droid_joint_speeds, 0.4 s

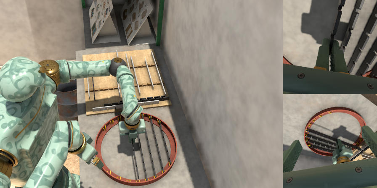R joints 131 47 -84 120 156 -106 49, 370 -129 311, 10 26 -96, -89 45 3, 110. L joints 92 32 -84 103 122 -114 38, 478 119 74, 0 0 -100, 94 34 0, 5. Torso joints 301. Base. Camera 612 -595 1176, -9 67 -74, 98 17 3

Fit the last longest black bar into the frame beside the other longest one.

[0.00, 0.00, 0.00, 0.00, 0.00, 0.00, 0.00, 0.00, -0.08, -0.01, -0.01, -0.02, -0.10, 0.05, -0.04, 1.00, 0.000, 0.000, 0.000, 0.000]
